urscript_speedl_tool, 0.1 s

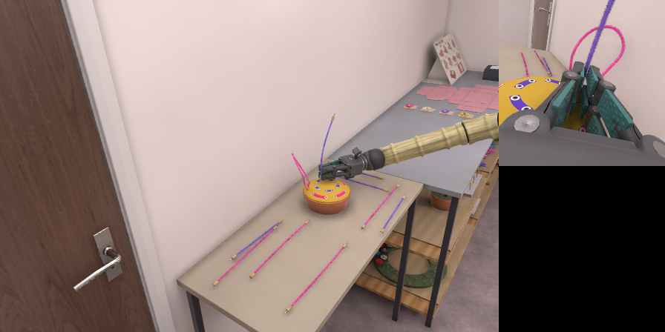R 230 732 1263, -94 -2 -35, -35 0 94, 7. Base. Camera 847, -4 48 88, 100 8 0

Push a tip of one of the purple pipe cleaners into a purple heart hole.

speedl(in_tool([-0.038, 0.003, -0.007, 0.00, -0.08, 0.04]), a=5)
rq_move(246)
set_base([0.000, 0.000, 0.00])
